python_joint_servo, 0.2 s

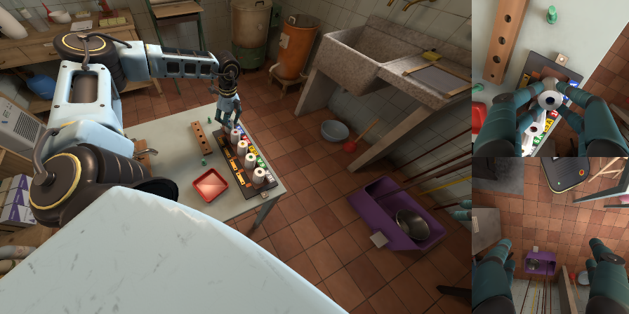R joints 113 77 -91 117 105 -106 -25, 388 -321 255, 0 0 -100, 38 93 0, 112, tips 19 -66 131, 19 66 131, -19 66 131, -19 -66 131. L joints 107 63 -119 98 -84 75 28, 481 334 84, 0 0 -100, 100 -8 0, 16, tips 19 16 130, 19 -17 130, -19 -16 131, -19 16 130. Torso joints 711. Base. Head 35 57. Camera 111 40 548, 44 31 -84, 57 -82 0
right.servo_j([1.970, 1.343, -1.588, 2.050, 1.827, -1.856, -0.442])
right.gripper.move(0.112)
right.move_thumb(0.019, -0.066, 0.131)
right.move_index(0.019, 0.066, 0.131)
right.move_middle(-0.019, 0.066, 0.131)
right.move_ring(-0.019, -0.066, 0.131)
left.servo_j([1.872, 1.092, -2.082, 1.708, -1.466, 1.316, 0.487])
left.gripper.move(0.016)
left.move_thumb(0.019, 0.016, 0.130)
left.move_index(0.019, -0.017, 0.130)
left.move_middle(-0.019, -0.016, 0.131)
left.move_ring(-0.019, 0.016, 0.130)
torso.move(0.711)
base.move(0.000, 0.000, 0.000)
head.move(0.610, 0.995)

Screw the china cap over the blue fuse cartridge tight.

left.servo_j([1.869, 1.097, -2.077, 1.711, -1.467, 1.316, -0.088])
left.gripper.move(0.001)
left.move_thumb(0.019, 0.008, 0.127)
left.move_index(0.019, -0.003, 0.125)
left.move_middle(-0.019, -0.001, 0.124)
left.move_ring(-0.019, 0.002, 0.125)
